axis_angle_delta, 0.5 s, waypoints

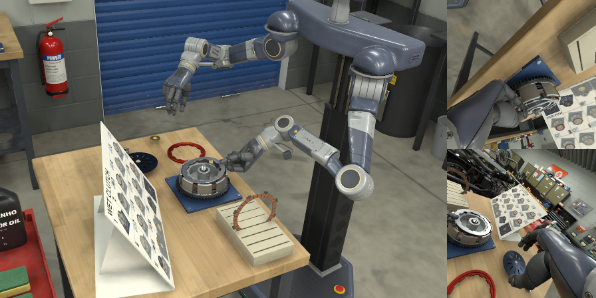R 512 -207 186, 26 17 -95, 79 52 31, 60, tips 15 10 125, 24 84 125, 6 84 126, -10 40 66, -22 39 59. L 468 18 86, 97 -20 10, -7 15 99, 0, tips 15 -41 124, 16 -53 125, 7 -45 63, -10 -43 56, -22 -42 51. Base. Camera 1232 1084 950, -49 -69 -53, -83 55 5

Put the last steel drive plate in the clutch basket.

right position: 0.0 0.0 0.0; rotation: -0.82 0.57 -0.01 0.1; gripper: 6.0; thumb: 0.0 0.0 0.0; index: 0.0 0.0 0.0; middle: 0.0 0.0 0.0; ring: 0.0 0.0 0.0; little: 0.0 0.0 0.0
left position: 0.0 0.1 -1.0; rotation: 0.23 0.97 -0.01 4.3; thumb: 0.4 -2.2 -1.0; index: 0.4 1.8 -0.9; middle: 0.0 0.1 0.1; ring: 0.0 0.0 0.0; little: 0.0 0.0 0.0
base: 0.0 0.0 0.0
